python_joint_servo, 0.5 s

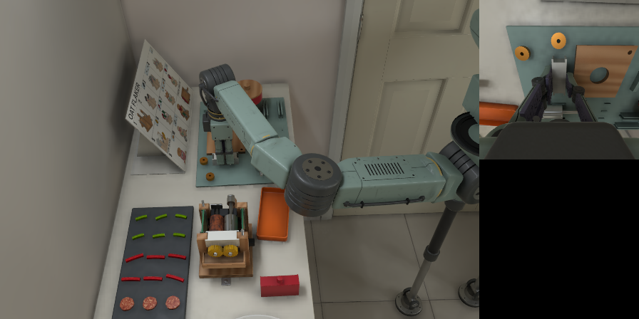R joints -10 101 89 83 80 92 115, 715 -311 791, 0 0 -100, -15 -99 0, 22. Torso joints 530. Camera 781 599 1728, -8 -68 -73, -98 17 -5
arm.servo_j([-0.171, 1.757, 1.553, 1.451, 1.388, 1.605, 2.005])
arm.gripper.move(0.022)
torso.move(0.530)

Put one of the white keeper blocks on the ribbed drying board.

arm.servo_j([-0.171, 1.756, 1.555, 1.451, 1.388, 1.605, 2.005])
arm.gripper.move(0.036)
